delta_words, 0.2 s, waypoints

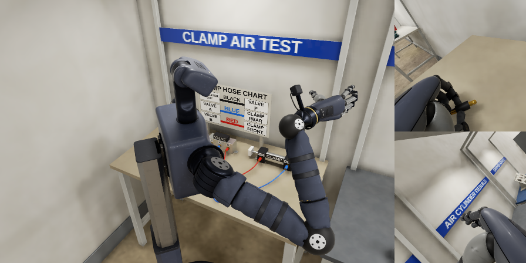R 401 432 851, 36 3 93, 92 -20 -35, 96, tips 15 -12 123, 21 106 124, 4 106 125, -13 107 122, -28 104 102. L -268 1120 1501, -18 96 22, 84 3 55, 2, tips 17 -34 106, 18 -57 108, 7 -45 63, -10 -42 56, -22 -42 51. Base. Camera 1150, -4 54 84, 100 8 0

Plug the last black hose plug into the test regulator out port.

R right 0 L up 6 tipaway 0 close 2t502486493i504516490m500500500r500500500l501501500 B500500500
